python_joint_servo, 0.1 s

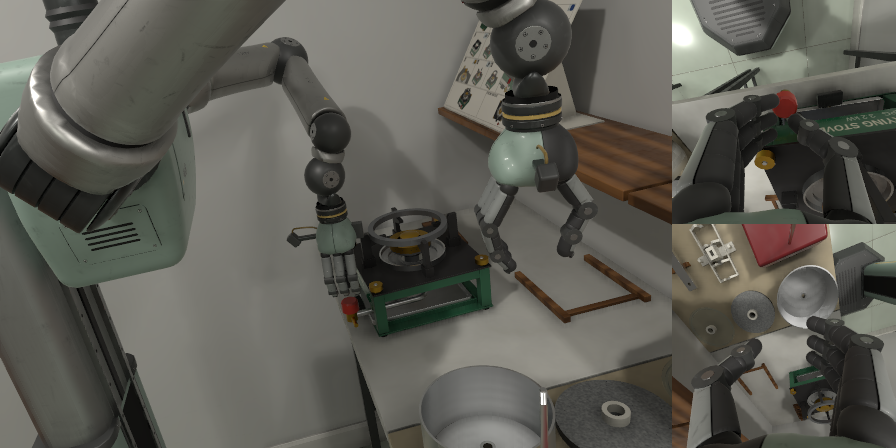R joints 130 34 -129 107 -67 27 -8, 525 -220 1143, -1 0 -100, -96 26 1, 51, tips 0 -35 145, 23 33 146, 0 34 147, -23 33 147. L joints 90 48 -120 131 -65 -20 64, 343 206 914, 0 -3 -100, 26 97 -3, 11, tips 0 14 144, 23 -14 146, 0 -15 146, -23 -14 146. Torso joints 840. Base. Camera 244 -747 1448, 10 92 -38, 97 -17 -17
right.servo_j([2.267, 0.601, -2.258, 1.859, -1.168, 0.467, -0.147])
right.gripper.move(0.051)
right.move_thumb(0.000, -0.035, 0.145)
right.move_index(0.023, 0.033, 0.146)
right.move_middle(0.000, 0.034, 0.147)
right.move_ring(-0.023, 0.033, 0.147)
left.servo_j([1.571, 0.829, -2.100, 2.292, -1.126, -0.341, 1.122])
left.gripper.move(0.011)
left.move_thumb(0.000, 0.014, 0.144)
left.move_index(0.023, -0.014, 0.146)
left.move_middle(0.000, -0.015, 0.146)
left.move_ring(-0.023, -0.014, 0.146)
torso.move(0.840)
base.move(0.000, 0.000, 0.000)

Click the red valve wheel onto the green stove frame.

right.servo_j([2.265, 0.600, -2.259, 1.857, -1.167, 0.467, -0.147])
right.gripper.move(0.052)
right.move_index(0.023, 0.033, 0.147)
right.move_ring(-0.023, 0.034, 0.146)
left.servo_j([1.608, 0.840, -2.081, 2.322, -1.160, -0.301, 1.141])
left.gripper.move(0.023)
left.move_thumb(0.000, 0.021, 0.145)
left.move_index(0.023, -0.020, 0.147)
left.move_middle(0.000, -0.019, 0.147)
left.move_ring(-0.023, -0.020, 0.147)
